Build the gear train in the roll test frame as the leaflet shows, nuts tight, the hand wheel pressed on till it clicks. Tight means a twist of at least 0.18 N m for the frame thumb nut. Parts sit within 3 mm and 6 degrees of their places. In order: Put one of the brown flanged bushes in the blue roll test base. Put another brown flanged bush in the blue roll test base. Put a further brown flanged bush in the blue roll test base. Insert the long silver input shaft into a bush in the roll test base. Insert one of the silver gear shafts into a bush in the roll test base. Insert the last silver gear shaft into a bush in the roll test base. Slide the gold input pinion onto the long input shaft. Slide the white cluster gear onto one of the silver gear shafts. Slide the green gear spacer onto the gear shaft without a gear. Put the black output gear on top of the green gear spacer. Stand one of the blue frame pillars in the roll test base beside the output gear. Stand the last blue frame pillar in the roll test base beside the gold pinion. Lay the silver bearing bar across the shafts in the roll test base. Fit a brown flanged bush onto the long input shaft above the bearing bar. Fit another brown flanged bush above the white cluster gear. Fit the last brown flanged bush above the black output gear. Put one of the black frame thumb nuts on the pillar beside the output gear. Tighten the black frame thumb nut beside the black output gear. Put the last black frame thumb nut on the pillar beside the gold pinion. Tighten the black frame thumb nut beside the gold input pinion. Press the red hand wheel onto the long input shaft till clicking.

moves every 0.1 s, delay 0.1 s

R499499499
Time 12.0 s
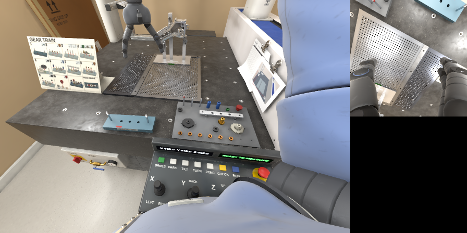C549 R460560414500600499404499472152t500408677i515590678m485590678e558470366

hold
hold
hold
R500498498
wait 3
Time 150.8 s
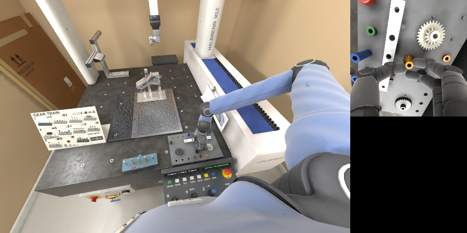C548 R543711364500600500537500407003t500485658i515517660m485503657e633566364

R496471498
R482466494e495485506
R465469488500501500500e476487518
R452478486500502500500e460494526
R446487484500502499500e451501530
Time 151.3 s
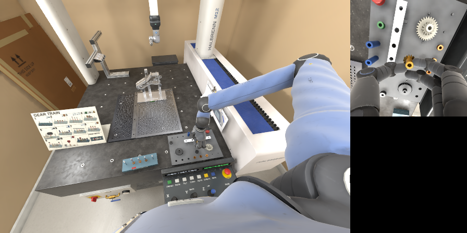C548 R535699362499600500536501407002t500485658i515517661m485502657e628560368

R445491483500502499500e446504529
R445491483499502500500e444504525
R446490483499502500500e444503522
R447490483500502500500e443503519
R446491483500502500500e441501517
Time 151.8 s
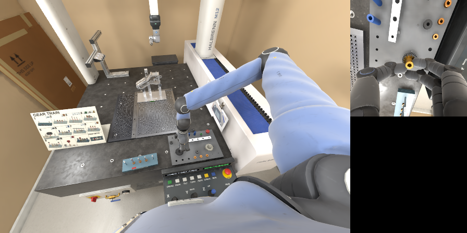C549 R508693354500600500532500405002t500485658i515517661m485502657e599561382

R445491483500502500500e441502514
R445491483500502500500e442502511
R445491483500502500500e443502508
R446491483500502500500e443501505
R446491483500502501500e446501502
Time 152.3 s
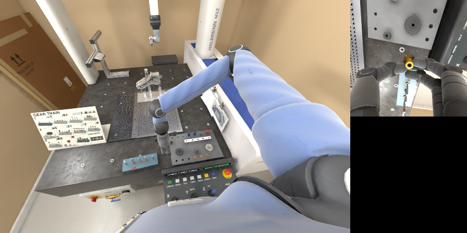C549 R479689346500600500528500404002t500485658i515517661m485502657e565562390

R446491483500502501500
R446491483500502500500e441489498
R446491484500502500500e437478495
R446490485501502500500e441483492
R448491484500502501500e450494490
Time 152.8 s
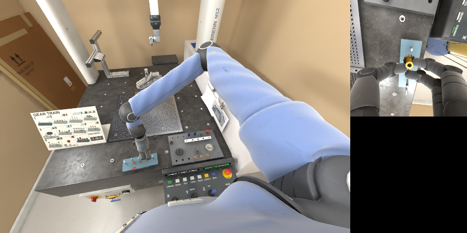C549 R450685338500600500525500403002t500485658i515517661m485502657e532557390

R452494485500502501500e458501490
R461502488500502501500e466510490
R472511491e476515492
R484517495
R494517497
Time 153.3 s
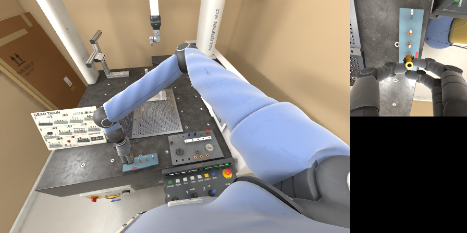C548 R428686332500600500521500402002t500485658i515517661m485502657e511558385

R499509498i500488495
hold
hold
hold
hold
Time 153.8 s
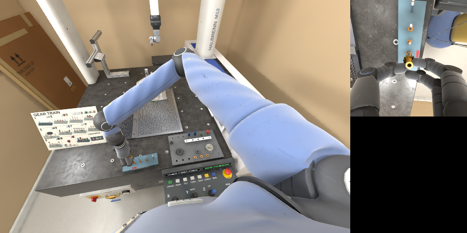C548 R426690332500600500521500402002t500485659i515517661m485502657e509562384

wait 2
R499500499
R499501499
R499501499
R499501499
hold
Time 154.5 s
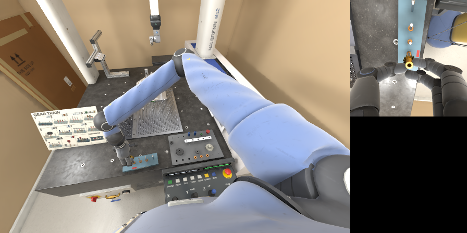C548 R426691332500600500521500402002t500485659i515517661m485502657e509562384

R500500499
R500500499
hold
R499500498
R499501498
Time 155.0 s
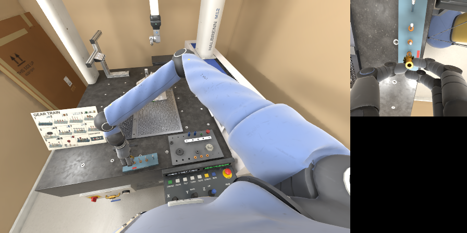C548 R426692332500600500521500402002t500485659i515517661m485502657e509563384

R499502498
R500499499
hold
hold
hold
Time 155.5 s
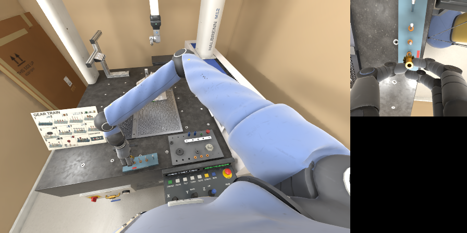C548 R426692332500600500521500402002t500485659i515517661m485502657e509563384

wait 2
R499498498
R499496498
hold
R498498498
hold
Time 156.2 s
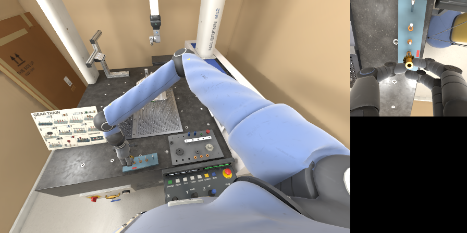C548 R426691332499600500521500402002t500485659i515517661m485502657e509562384

hold
hold
R499500499
hold
R499501498
hold
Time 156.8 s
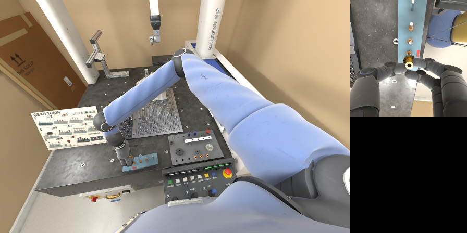C548 R426691332500600500521500402002t500485659i515517661m485502657e509563384

R500500498
R500500499
hold
R499501499
R499502499
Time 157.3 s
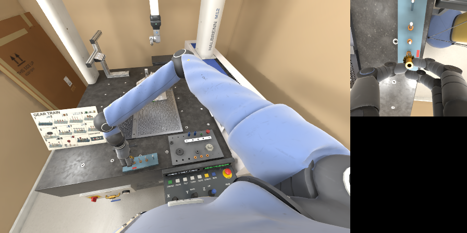C548 R426692332500600500521500402002t500485659i515517661m485502657e509563384

hold
hold
hold
R500508499
R500517499
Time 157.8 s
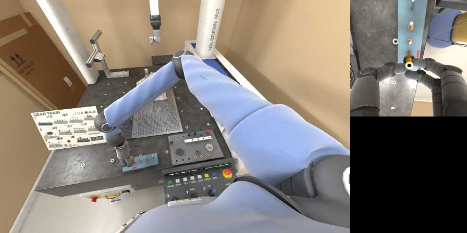C548 R426693332499600500521500402002t500485659i515517661m485502657e509564384

R500523499
R500524499
R500522499
R500517499t500506497i500491496
R500509499t500502499i500497499
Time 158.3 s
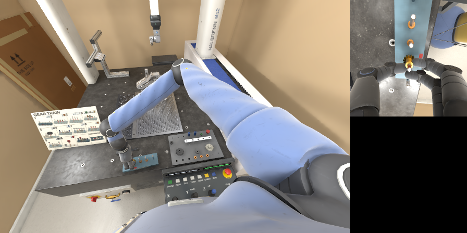C548 R426705332500600500521500402002t500485659i515517661m485502657e508572382

R500502499t500499500i500501500m500501500
Rt500498500i500502500m500502500
Rt500496500i500503500m500504500
Rt500496499i500504499m500505500
Rt500492499i500508499m500516502
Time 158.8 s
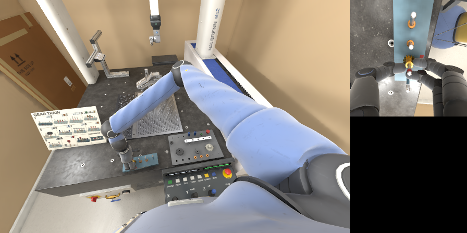C548 R426707332500600500521500402008t500482659i515520661m485505657e508574382

Rt500494500i500504500m500516503
Ri500500499
Rt500499500
Ri500498500m500503501
hold
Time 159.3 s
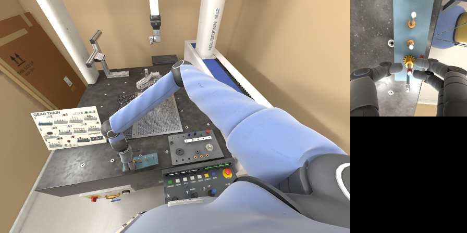C548 R426707332500600500521500402024t500475658i515523660m485522660e508574382

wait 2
R500486499e499490501
R504472499501501499500i500501500m500501500e502479504
R516464502e514474508
R530467504500500499500e529475512
R542478507e542482514
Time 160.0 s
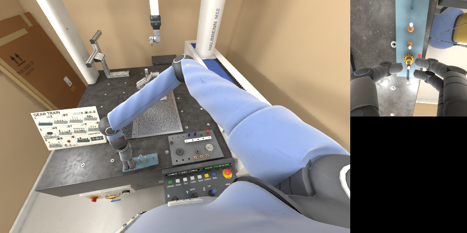C548 R429698332500600501521501402025t500475658i515523660m485523660e511567384

R550490510e549490513
R553499510e552497511
R553500510e554498509
R553501510e555497507
R553500510e556494505
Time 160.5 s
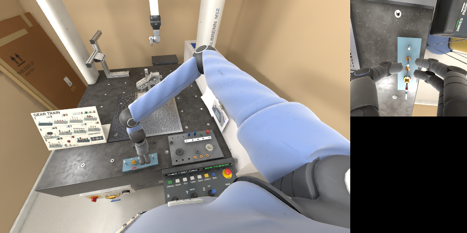C549 R454692337500600500521500402025t500475658i515523660m485523660e535561390

R552500510
R552500509
R553501510
R553501510e561495494
R553500510500499499500e561494491
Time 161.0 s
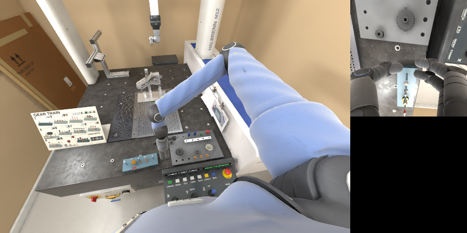C549 R483693343500600500521500402025t500475658i515523660m485523660e566559390

R552499509e565496488
R552500509e565497484
R552500510e566495481
R552500511e565495477
R552500510500500500500e566493473
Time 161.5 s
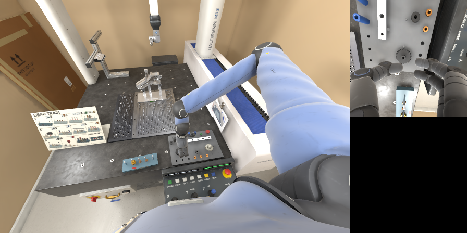C549 R511694349501600500522500402025t500475658i515523660m485523660e598556383

R552501509e566494470
R552500510e564495466
R552500510e560497462
R551500510
R548501509e558509455
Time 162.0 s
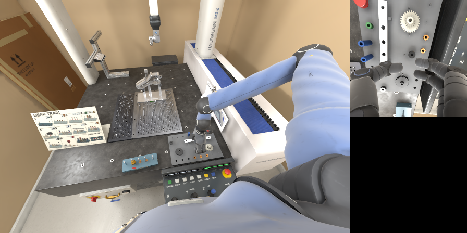C548 R539694355500600500522500402025t500475658i515523660m485523660e631553367

R542502508e553516455
R533510506e538519464
R523517504e521517477
R511519502e509512490
R503516501e503507497
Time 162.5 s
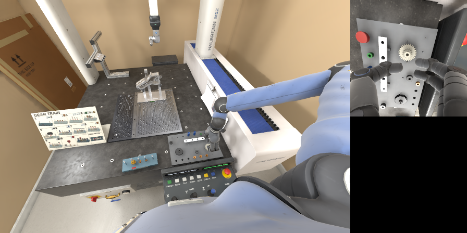C548 R560699359500600500522500402025t500475658i515523660m485523660e652560348

R500508499
R500501498
hold
hold
hold
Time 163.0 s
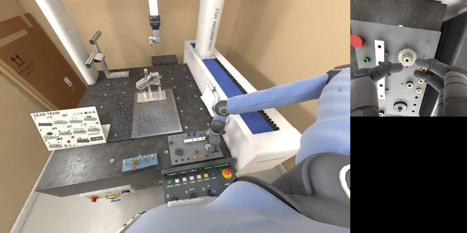C548 R561704359501600500522500402025t500475658i515523660m485523660e652562348

hold
hold
R498504501
R498509503500500501500
R499510502
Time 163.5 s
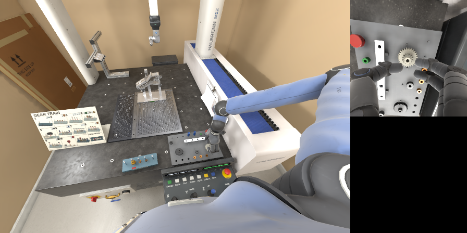C548 R561705360501600500522500402025t500475658i515523660m485523660e652563348

R499508500
R499504498
hold
R499499499
R499499499t500504500i500495499m500496500
Rt500505500m500495500
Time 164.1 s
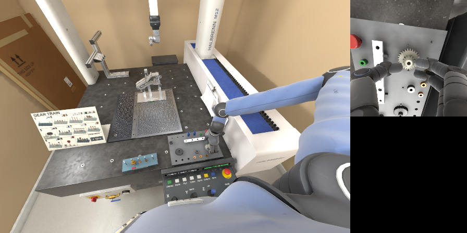C548 R561709360500600500522500402025t500475658i515523660m485523660e651565348

Ri500495500m500495500
Rt500503500i500495500m500495500
Rt500503500i500495500m500495500
Rt500503500i500495500m500495500
Rt500503500i500495500m500495500
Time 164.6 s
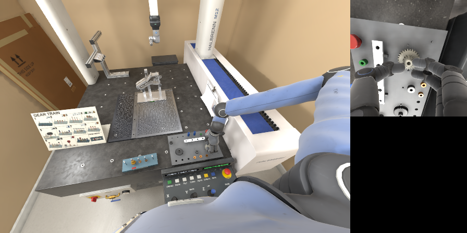C548 R561709360500600500522500402013t500481658i515516660m485516660e651565348

Rt500499500i500501500m500495500
Rm500495500
Ri500500499m500495500
Rt500503499i500497499m500500499
Rt500505498i500495498m500500498
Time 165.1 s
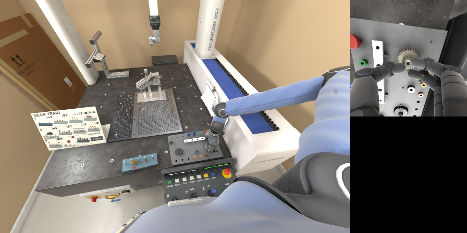C548 R561709360500600500522500402009t500481659i515516660m485509660e651565348

Rt500501500i500497500m500498500
Rt500502499i500499499m500498500
Rt500504498i500497498m500497500
hold
Rt500504498i500496498m500498499
Rt500504498
hold
Ri500495498
hold
R499496499
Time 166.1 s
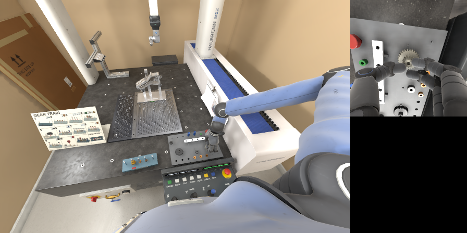C548 R561709360500600500522500402005t500483659i515515660m485505659e651565348

R499485499
R496473498
R483467494e496487506
R468469491500499499500e481489521
R455479489500498499500e466497532
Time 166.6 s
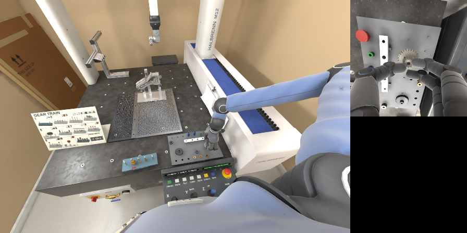C548 R556698359499600500522501402005t500483659i515515660m485505658e651561349

R448488487e455501538
R446493487e451505538
R446492487500499500500e450505535
R448493486500498500500e448502533
R448493485
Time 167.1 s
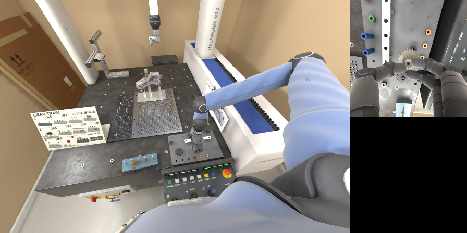C549 R529692353500600501524501403005t500483659i515515660m485505658e627561368

R446492486499499500500
R446492486499499500500
R446492487500498500500e442501522
R446493487e439500519
R447493487500499500500e442501515
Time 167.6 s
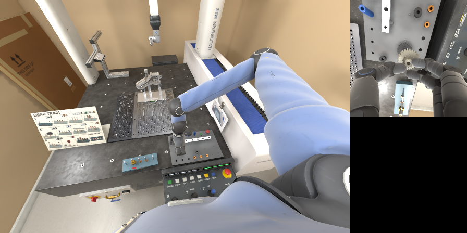C549 R501689347500600500527500404005t500483659i515515660m485505658e595562384

R447493486500499501500e444502511
R447492487500499501500
R447492486500498500500
R446492486e441496504
R446493486e437480502
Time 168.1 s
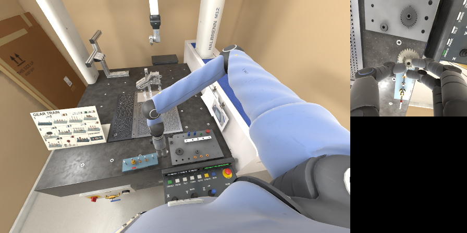C549 R473685341500600500529500404005t500483659i515515660m485505658e562562390

R446493487500499501500e439479498
R448493488500498501500e447489495
R451493488e454500493
R456495489500499500500e459502493
R464504491
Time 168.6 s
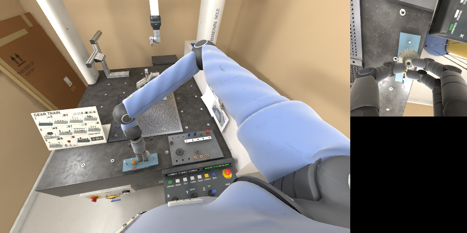C548 R446683335500600500531500405005t500483659i515515660m485505658e530556389

R474513494
R486517496
R495516497
R499509498
hold
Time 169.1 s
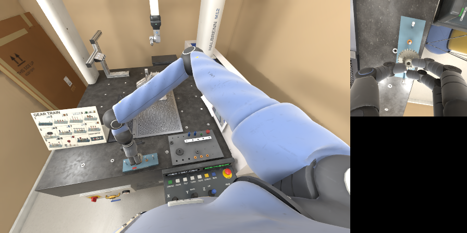C548 R437690333500600500531500405005t500483659i515515660m485505658e518562387

hold
hold
hold
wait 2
R499500500
R499502501
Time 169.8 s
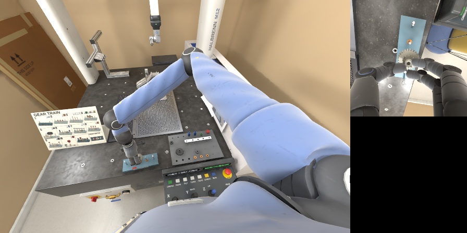C548 R437690333500600500531500405005t500483659i515515660m485505658e518562387

R499502501
R500502500
hold
R499500499
R499500499
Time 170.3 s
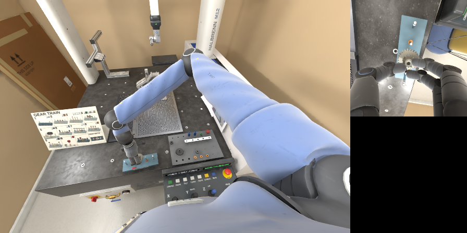C548 R437691334500600500531500405005t500483659i515515660m485505658e519563387

hold
R500500499
R499500499
R499501499
hold
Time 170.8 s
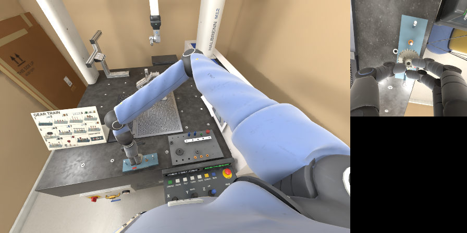C548 R436692334500600500531500405005t500483659i515515660m485505658e519564387

R500500498
R500501498
R499502499
hold
hold
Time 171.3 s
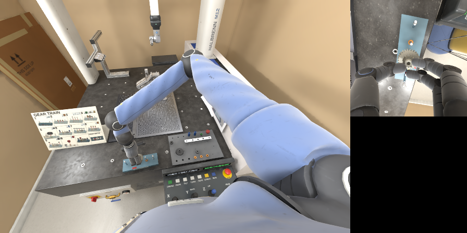C548 R436693334500600500531500405005t500483659i515515660m485505658e519565386

hold
R500506498
R500513498
R500519498
R499519499
R499517499
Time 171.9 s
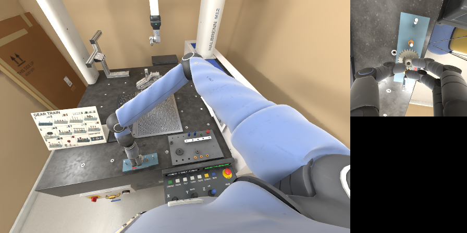C548 R437698334500600500531500405005t500483659i515515660m485505658e518568386

R499513499t500503499i500496498
R500507498t500501500i500498500
R500502498t500499500i500501500m500501500
Rt500497500i500502500m500503500
R499499499t500496500i500504500m500504500
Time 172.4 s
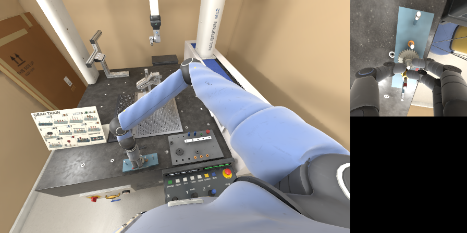C548 R437704333500600500531500405005t500483659i515515661m485505658e518573385

Rt500493500i500508500m500512501
Rm500515501
Ri500504499
Rm500507501
hold
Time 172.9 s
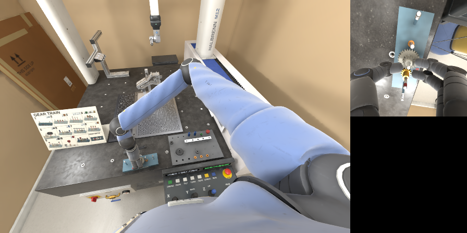C548 R437704334500600500531500405024t500475659i515523660m485520659e518573385

hold
hold
R501485500e503487503
R504472501501501500500t500502499
R512469505501504500500i500498500m500499500
R520477508500507500500t500502500
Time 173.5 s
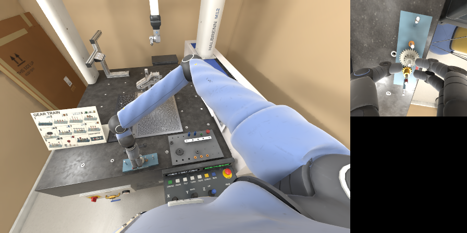C549 R438699334500600501531501405025t500475659i515523660m485522660e519568386

R521487510499512499500
R519495509499517499500
R522500511499519499500
R527501513500519499500
R530501514500519499500e535499504
